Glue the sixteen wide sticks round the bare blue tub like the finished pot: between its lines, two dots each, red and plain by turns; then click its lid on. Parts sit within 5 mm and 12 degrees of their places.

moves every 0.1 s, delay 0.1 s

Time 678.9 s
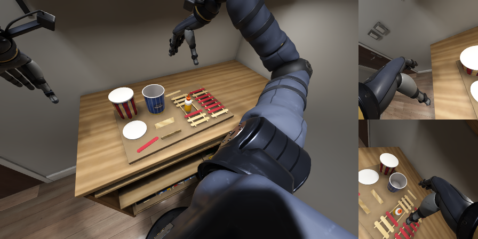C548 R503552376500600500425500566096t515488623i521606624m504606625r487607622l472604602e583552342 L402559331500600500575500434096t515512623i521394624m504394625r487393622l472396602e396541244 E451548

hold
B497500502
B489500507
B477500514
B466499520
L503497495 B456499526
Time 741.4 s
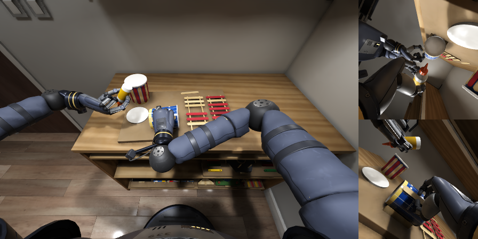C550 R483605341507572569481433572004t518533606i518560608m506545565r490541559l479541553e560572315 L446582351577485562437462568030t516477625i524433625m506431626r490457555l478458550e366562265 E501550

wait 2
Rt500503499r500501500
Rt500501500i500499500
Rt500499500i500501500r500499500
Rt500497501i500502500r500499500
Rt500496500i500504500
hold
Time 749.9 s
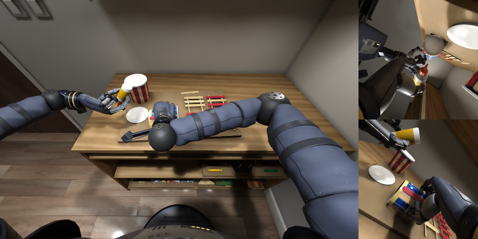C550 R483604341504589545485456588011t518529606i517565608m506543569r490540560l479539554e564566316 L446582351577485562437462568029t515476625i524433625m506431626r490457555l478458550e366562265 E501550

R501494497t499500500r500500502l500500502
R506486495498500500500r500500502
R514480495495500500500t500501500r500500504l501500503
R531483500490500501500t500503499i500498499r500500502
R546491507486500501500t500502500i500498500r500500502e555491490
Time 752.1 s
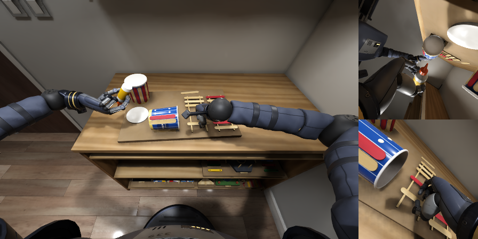C550 R524621349500600503485497599007t517531606i518563608m507543574r490540566l478539559e605570299 L446582351577485562437462568030t515477625i524433625m506431626r490457555l478458550e366562265 E501550

R499509500500501500500
R500505500
hold
hold
Rt500504500i500496500
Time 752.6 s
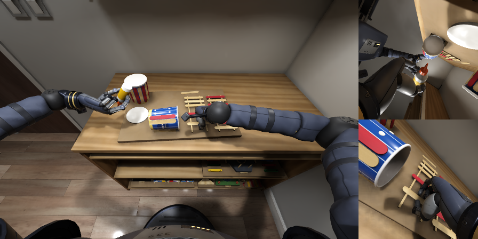C550 R523624349500600503486497599007t517531606i518563608m507543574r490540566l478539559e605572299 L446582351577485562437462568030t515477625i524433625m506431626r490457555l478458550e366561265 E501550

Rt500505500i500495500
Ri501495500
Rt500500499i500498499
Rt501502498i501496497m500500498r500500498l501500499
Rt501504497i501495496m500500497r500500497l501500497
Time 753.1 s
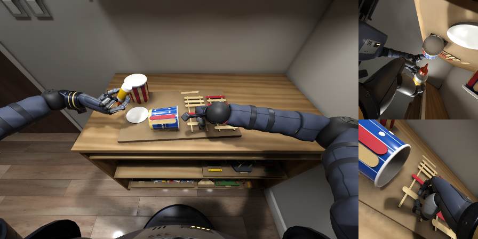C550 R523624349500600503486497599004t517533607i518560609m507543574r490540566l478539559e605572299 L446582351577485562437462568030t515477625i524433625m506431626r490457555l478458550e366561265 E501550

R500498500m500500497r500500497
R500487500t500506498i501495498m500500497r500500497l501500497
R499472500m500500497r500500497
R497459499500500499500m500500497r500500497l500501498e499478507
R494451497501501498500m500500497r500500497l500500498e493473511
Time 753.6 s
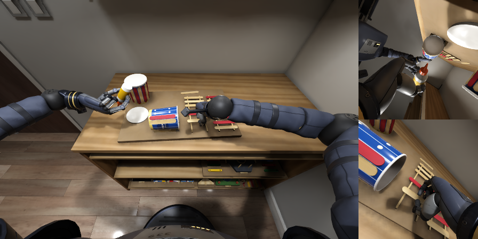C550 R523616349500600503486497599004t518533607i518560608m507543569r490540561l479539555e605570299 L446582351577485562437462568030t515477625i524433625m506431626r490457555l478458550e366561265 E501550

R489448496501501498500e489472513
R483452497501501498500m500500497r500501497l500501498
R470466496501502497500
R456482496501502497500
R448495496501502496500m500501498r499501499l500501499
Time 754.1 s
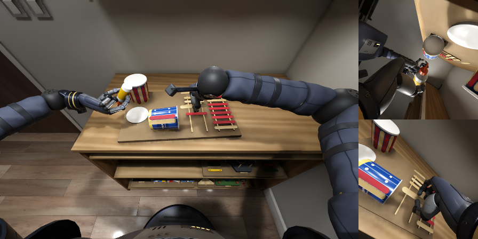C550 R515594347503600505488496599004t517533607i518560608m507543565r490541557l479540552e596557308 L446582351577485562437462568030t515477625i524433625m506431626r490457555l478458550e366562265 E501550

R446502496501502496500e444496520
R447506496502501497500e444497515 Le500500500
R452510497t501505497m500501499r500502499l500501499e449501509
R467515498501501499500e465506504 Le500502501
R483516500
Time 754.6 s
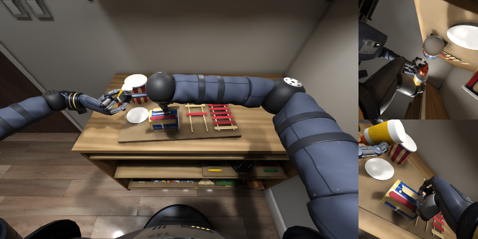C550 R485597345510599507491494599005t518533607i518560608m507545563r490543556l478542551e566556317 L446583351577485562437462568030t515477625i524433625m506431626r490457555l478458550e366562265 E501550

R494512500
hold
hold
hold
hold
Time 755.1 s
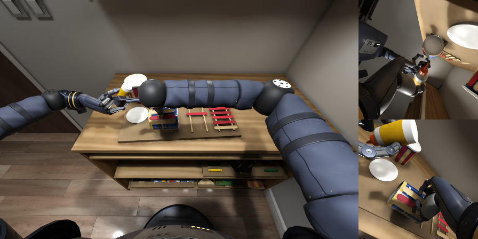C550 R482600345510599507491494599005t518533607i518560608m507545562r490543556l478542551e561557318 L446582351577485562437462568030t515477625i524433625m506431626r490457555l478458550e366561265 E501550

hold
hold
R501503500500498500500
R502505500499496500500
R502505500
R501504500
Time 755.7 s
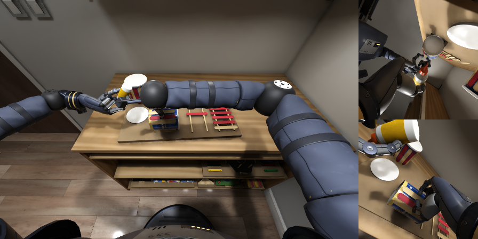C550 R483601345510599507488494599005t518533607i518560608m507545562r490543556l478542551e562558318 L446582351577485562437462568030t515477625i524433625m506431626r490457555l478458550e366561265 E501550

hold
R500501499
hold
Rt500504498i500496498
Rt500501499i500499499
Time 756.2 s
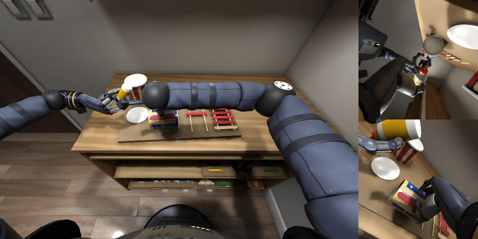C550 R483602345510599507488494599005t518533606i518560608m507545562r490543556l478542551e562559318 L446582351577485562437462568030t515477625i524433625m506431626r490457555l478458550e366561265 E501550

Rt500499500i500501500
Rt500497500i500502500
Rt500496501i500504500
Rt500497500
hold
hold
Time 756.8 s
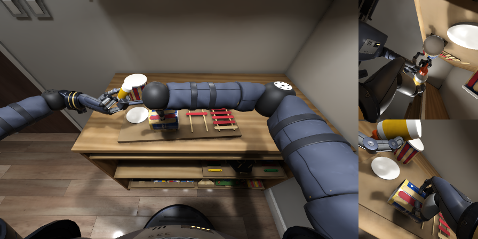C550 R483602345510599507488495599011t518529607i518564608m507545562r490543556l478542551e562559317 L446582351577485562437462568030t515477625i524433625m506431626r490457555l478458550e366561265 E501550

hold
R500497500
R500493499
R503486499i500501500m500499504r500499502l500499501
R510481499500500501500t499501500i499500500m500498512r500497510l501497509
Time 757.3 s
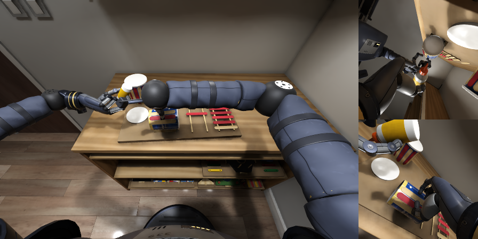C550 R483601345510599507488495599011t518529606i518565608m507545562r490543556l478542551e562558317 L446582351577485562437462568030t515477625i524433625m506431626r490457555l478458550e366561265 E501550

R526484501500500502500t500503499i500497499m500499510r500497509l501497508
R542491503499499503500t500502500i500498500m499500506r500499507l501499506e546498492
R548500508498499503500t500502499i500498499r500500502e552501488
R546507513498500503500t500499500i500500501m500500501e549507485
R539517519498500503500t500500501e541512484
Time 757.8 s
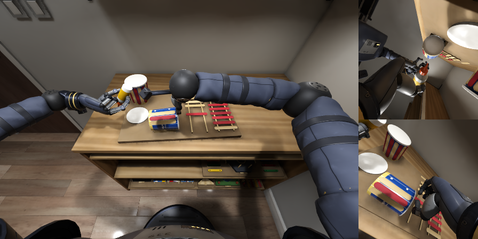C550 R501596347505600505487496599007t518531605i518563607m506543574r490540566l479539559e579556315 L446582351577485562437462568030t515477625i524433625m506431626r490457555l478458550e366561265 E501550

R533523524499499502500e532512485
R531527527499499502500e526512486
R530528526499500502500
R526531523500500502500
R521534518500500502500
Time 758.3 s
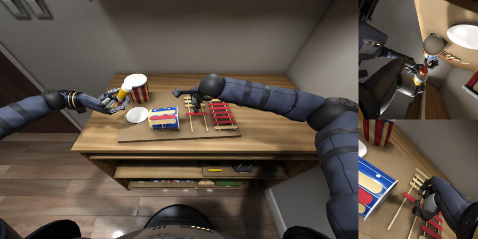C550 R517607359501600503487498599007t518531607i518563608m506543574r490540566l479539559e597562306 L446582351577485562437462568030t515477625i524433625m506431626r490457555l478458550e366561265 E501550

R512530510
R504523503
R500513500
hold
hold
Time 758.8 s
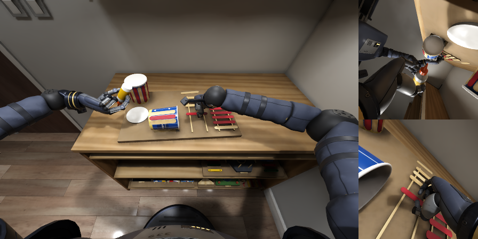C550 R523621364499600502487497599007t518531607i518563608m506543574r490540566l479539559e600570303 L446582351577485562437462568030t515477625i524433625m506431626r490457555l478458550e366561265 E501550

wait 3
R499504500
R499509500
R500509500
R501505500
hold
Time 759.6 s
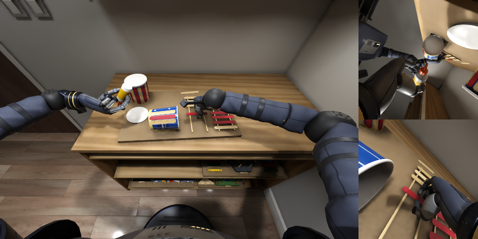C550 R522624364499600503487497599007t518531607i518563608m506543574r490540566l479539559e599571303 L446582351577485562437462568030t515477625i524433625m506431626r490457555l478458550e366561265 E501550

hold
R500500500t500504500i500495500
Rt500505500
Ri501494500
Rt500500499i501498498
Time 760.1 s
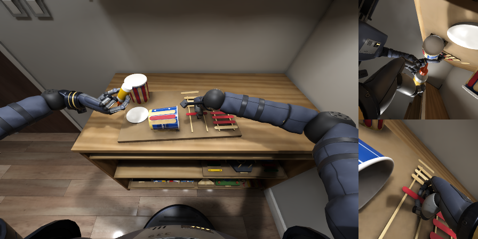C550 R522624364499600503487497599004t518533607i518561609m506543574r490540566l479539559e599571303 L446582351577485562437462568030t515477625i524433625m506431626r490457555l478458550e366561265 E501550

Rt500502497i501495496m500500498r500500498l500500499
Rt501504496i501495496m500500497r500500497l500500497
R500498500t501505497m500500497r500500497l501500497
R500486499i501495498m500500497r500500497
R499471498499500499500m500500497r500500497l501501498e501483504
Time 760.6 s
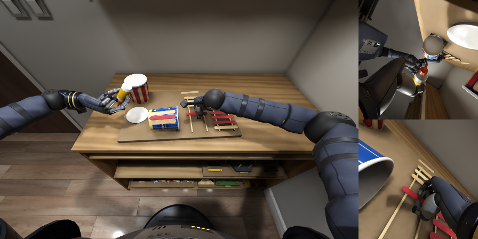C550 R522623364499600502487497599004t518532606i518560608m507543571r490540563l479539557e599571303 L446582351577485562437462568030t515477625i524433625m506431626r490457555l478458550e366561265 E501550

R497459493497501499500m500500497r500500497l500500498e498475507
R494452488495501498500
R490450484494501497500m500500497r500501497l500500498
R485453483493501497500
R472466483491501497500m500500497r500501498l500501498
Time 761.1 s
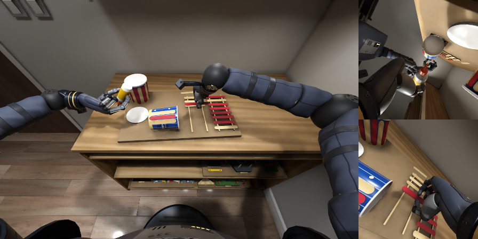C550 R519600358503600495488505599004t518533606i519560608m507543566r490541559l479540553e597560306 L446582351577485562437462568030t515477625i524433625m506431626r490457555l478458550e366561265 E501550

R458480485489501496500e456481521
R449494488488502495500m500501498r500501498l500501499
R446502492489502496500
R447508497491501497500
R451510500494501497500m500501499r499502499l500501499
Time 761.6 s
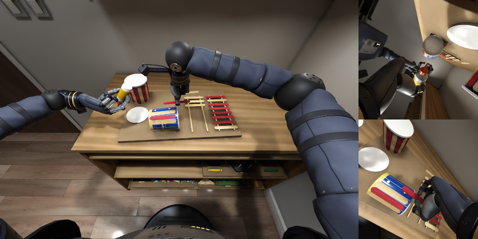C550 R495593351509597476492525596005t518533606i519560608m507544563r490542556l478541552e574552316 L446582351577485562437462568030t515477625i524433625m506431626r490457555l478458550e366561265 E501550

R466515498496501498500 Lt499490498
R482517496
R494512498499500500500
hold
hold
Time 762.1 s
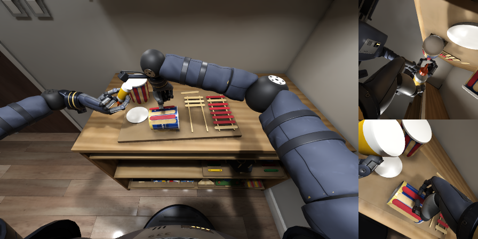C550 R482600350512594469494531595005t518533606i519560608m507545562r490543556l478542551e555555318 L446582351577485562437462568029t515477625i524433625m506431626r490457555l478458550e366561265 E501550

hold
hold
hold
hold
R501503498501499501500
R501506497502498501500e506500500
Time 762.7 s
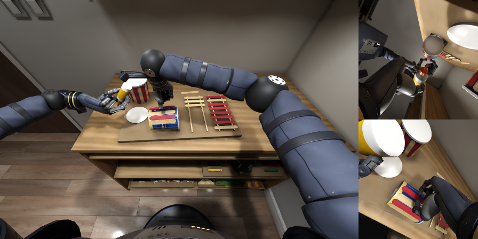C550 R482600350512595470494531595005t518533606i519560608m507545562r490543556l478542551e556555318 L446582351577485562437462568029t515477625i524433625m506431626r490457555l478458550e366561265 E501550

R502506497502498501500
R502503498
R501502499
Lt501490498
hold
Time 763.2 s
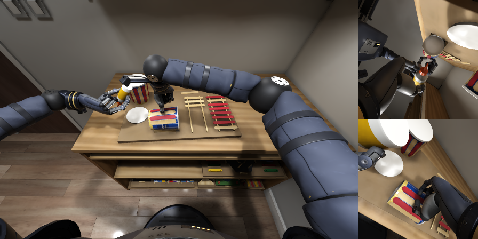C550 R483602349511595472491529595005t518533606i519560608m507545562r490543556l478542551e558555318 L446582351577485562437462568029t515477625i524433625m506431626r490457555l478458550e366561265 E501550

Rt499503499i500496498
Rt500501499i500498499
Rt500499500i500501500
Rt500497500i500502500
Rt500496502i500504500
Rt500497500
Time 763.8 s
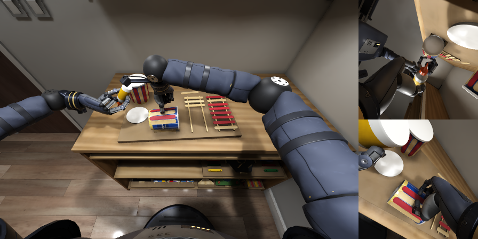C550 R483602349511595472491529595008t518531606i518561608m507545562r490543556l478542551e558555318 L446582351577485562437462568030t515477625i524433625m506431626r490457555l478458550e366561265 E501550

Ri500503500
Ri500501500
hold
R499497500
R500493501
R502486504501500501500i500501500m500499503r500498502l500499502
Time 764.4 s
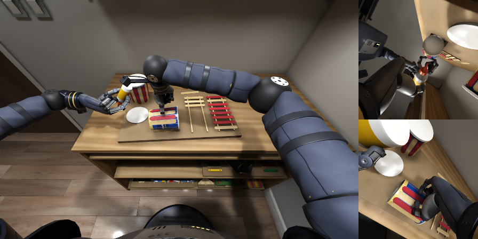C550 R483602349511595472491529595011t518529606i518564608m507545562r490543556l478542551e558555318 L446582351577485562437462568030t515477625i524433625m506431626r490457555l478458550e366561265 E501550

R507482505502501503500m500498507r500499504l500499503
R520485503505502506500i499500500m500498507r500498507l501498506
R533491501508503510500t499500500m500500506l501499504
R540494499510503512500m500500505r500500504l500500503
R541494498510503512500r500500502l500500502
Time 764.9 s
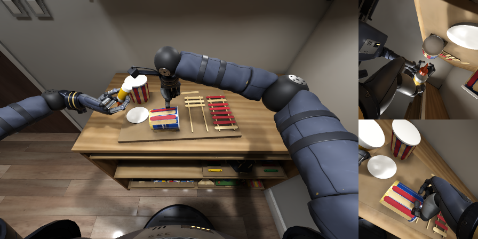C550 R490595351502598479491521597011t518529606i517565608m507543570r490541562l478540556e570555317 L446582351577485562437462568030t515477625i524433625m506431626r490457555l478458550e367561265 E501550

R539495497510503511500r500500502e553509481
R535496498509503510500e548507479
R528497499507502508500r500500502l501500501e539507480
R520498499505501506500r500499501e525504485
R510499499l501499501e513502492
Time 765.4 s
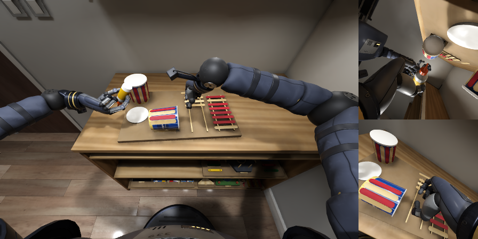C550 R509593351482598497494502600010t517529606i517565608m507543574r490541565l478540559e597559307 L446582351577485562437462568030t515477625i524433625m506431626r490457555l478458550e366561265 E501550

R502500500500500501500
hold
hold
hold
Rt501498504i500504506m499500505
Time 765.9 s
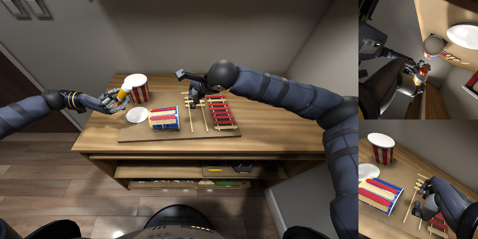C550 R511592351479598499494500600010t517529606i517565608m507543574r490540566l479539559e600560305 L446582351577485562437462568030t515477625i524433625m506431626r490457555l478458550e366561265 E501550

Rt501487514i500516515m499505523
Rt499473518i502530516m498527543
Rt498466512i503530509m499552543
Rt498475503i506521501m500550525
Rt498487498i505510498m503536506
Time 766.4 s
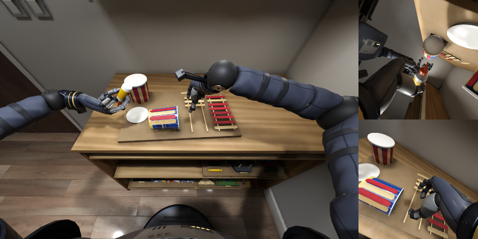C550 R511592351479598499494500600066t517502625i519596626m504570619r490540566l479539559e600560305 L446582351577485562437462568030t515477625i524433625m506431626r490457555l478458550e366561265 E501550

Rt499495499m502517500
Rt499497499
hold
Rt500506501i500499500m500498499
R501500500496502502500t500516501i500490500m500489499
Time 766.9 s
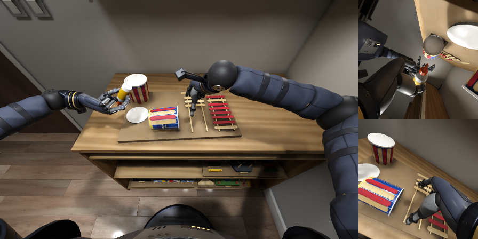C550 R511592351479598499494500600096t515488623i523603625m506606626r490540566l479539559e600560305 L446582351577485562437462568030t515477625i524433625m506431626r490457555l478458550e366561265 E501550

R502500500491505505500t500515501i500490500m500488500
R502501500486508508500t500512500i500492499m500487500
R502502500483510510500t500513500i500491499m500488500
R502502499481511511500t500514500i500489500m500488500
R503501499481511511500t500513500i501488500m500488500
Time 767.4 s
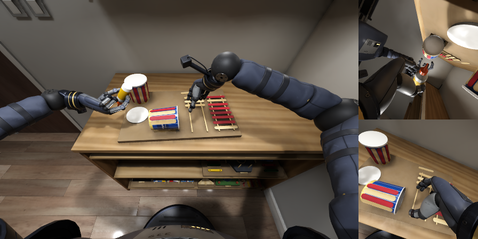C550 R511593350467593483504519598066t515508624i523589625m506589625r490540566l479539559e600562305 L446582351577485562437462568030t515477625i524433625m506431626r490457555l478458550e366561265 E501550

R503502499481511511500t500510500i501488500m500488500
R503503499480511511500t500508500i500488500m500488500
R503502499480511511500t500500499i500499500m500499500
R503502499481512511500t500499500i500498500m500499500
R502503498481512511500t500499500i500498500m500499500
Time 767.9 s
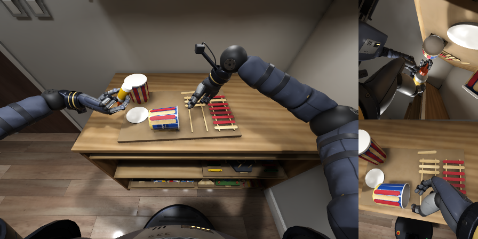C550 R512593349443573461516555582034t515523624i524572626m506572625r490540566l479539559e600566303 L446582351577485562437462568030t515477625i524433625m506431626r490457555l478458550e366561265 E501550

R502503498481511511500t500505499i499494499m500495499r500500499l500500499e504508495
R503503498481511511500t500504500i500497500m500496500r500500501l500500501
R503503497481511511500t500503500i500498500m500499500r500501500l500501500
R502504497480511511500t500499501i500500501m500500501l500500501
R502504497481511511500t500501500i500499500m500499500l501500500
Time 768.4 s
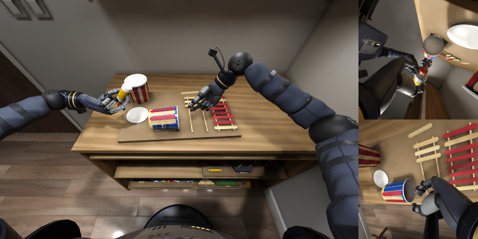C550 R512594347422543455516584552028t515525624i524568625m506569625r490540566l479539560e602572301 L446582351577485562437462568030t515477625i524433625m506431626r490457555l478458550e366561265 E501550

R497507496482510511500t500500501i500500499
R490510496483510510500t500501500i500500499m500499500r500499500
R485512497488507507500i500501500
R483513498
R487509499t500499500
